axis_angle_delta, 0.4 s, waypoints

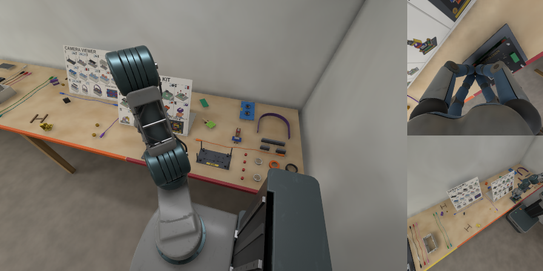R 359 -373 69, 0 0 -100, -5 100 0, 10, tips 0 -15 157, 14 0 157, 0 14 157, -13 0 157. Base. Head -74 50. Camera -40 90 750, 17 -62 -77, -96 -27 0

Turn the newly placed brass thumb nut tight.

position: 0.0 -0.1 -0.2; rotation: 0.01 0.01 -1.00 57.8; gripper: 0.7; thumb: 0.0 0.0 0.0; index: -0.2 0.0 -0.1; middle: 0.0 -0.3 -0.1; ring: 0.1 0.0 0.0
base: 0.0 0.0 0.0
